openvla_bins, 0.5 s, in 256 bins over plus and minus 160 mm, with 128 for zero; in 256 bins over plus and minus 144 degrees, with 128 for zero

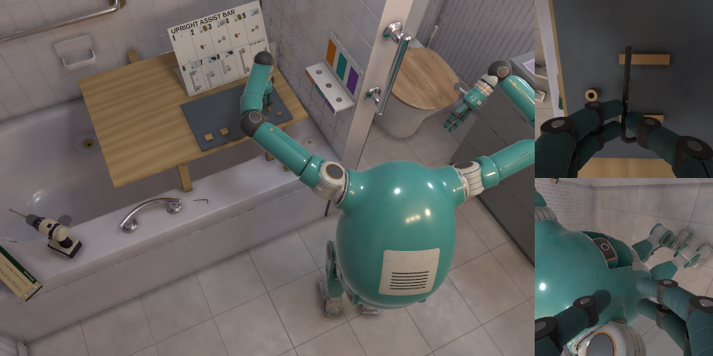R 642 -188 1600, -59 73 34, 52 2 85, 24, tips 0 -21 145, 12 20 147, -12 20 147. L -13 -319 1910, 0 53 85, -38 -78 49, 1, tips 0 10 145, 12 -8 147, -12 -8 147. Base. Camera 2329, 2 -53 -85

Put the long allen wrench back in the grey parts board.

128 128 128 128 128 128 47 128 128 128 128 128 128 128 128 128 126 137 146 128 126 127 0 128 128 128 128 128 128 128 128 128 128 128 128
